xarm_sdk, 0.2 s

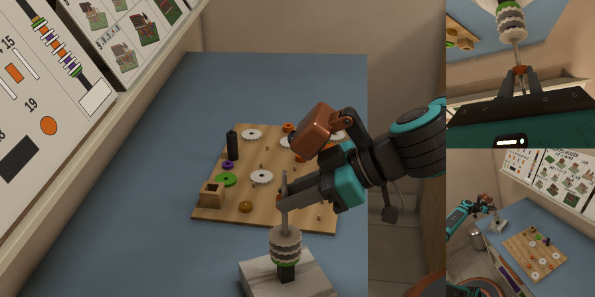R 515 296 1033, 87 4 -49, -4 100 0, 26. Camera 423 1002 1564, 22 -83 -52, -97 -22 -7
arm.set_servo_cartesian([515.1, 295.7, 1033.1, -179.9, 60.6, -177.4])
arm.set_gripper_position(200)

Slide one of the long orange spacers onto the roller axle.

arm.set_servo_cartesian([513.8, 296.3, 1003.0, -180.3, 67.8, -177.5])
arm.set_gripper_position(187)
